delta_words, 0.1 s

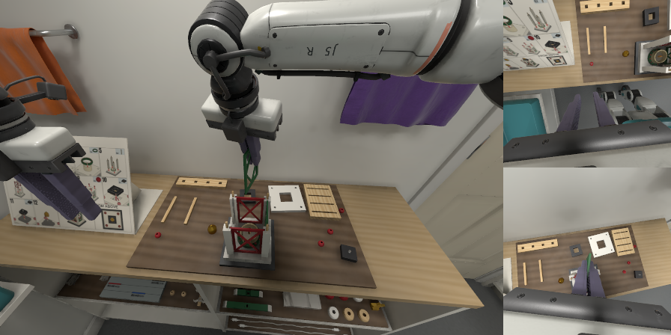R 6 258 340, 15 93 35, 92 -1 -39, 3. L -322 280 203, 0 100 0, 100 0 -2, 31. Base. Head 4 40. Camera 1376, 0 64 76, 100 0 0

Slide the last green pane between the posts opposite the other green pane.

R left 39 near 38 ccw 13 close 3 L right 0 B500500500 E500500
